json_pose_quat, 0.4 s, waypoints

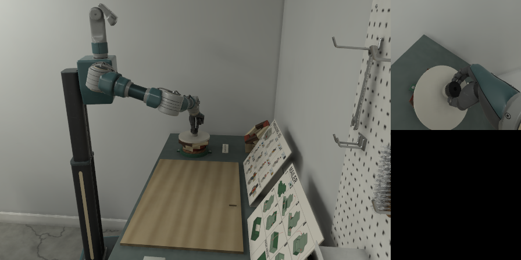R 525 123 1004, 1 0 -100, 37 93 1, 37, tips 14 19 124, 24 71 125, 6 70 125, -9 40 58, -21 40 53. Base. Camera 321 -1610 1648, 11 93 -35, 99 -12 0
{"arm": {"position": [0.525, 0.123, 1.004], "rotation": [0.006, 0.190, 0.982, 0.001], "gripper": 0.037, "thumb": [0.014, 0.019, 0.124], "index": [0.024, 0.071, 0.125], "middle": [0.006, 0.070, 0.125], "ring": [-0.009, 0.040, 0.058], "little": [-0.021, 0.040, 0.053]}, "base": [0.000, 0.000, 0.000]}

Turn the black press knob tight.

{"arm": {"position": [0.526, 0.123, 1.003], "rotation": [0.002, 0.490, 0.872, 0.003], "gripper": 0.022, "thumb": [0.017, 0.045, 0.117], "index": [0.022, 0.057, 0.122], "middle": [0.006, 0.056, 0.120], "ring": [-0.010, 0.041, 0.057], "little": [-0.021, 0.041, 0.052]}}
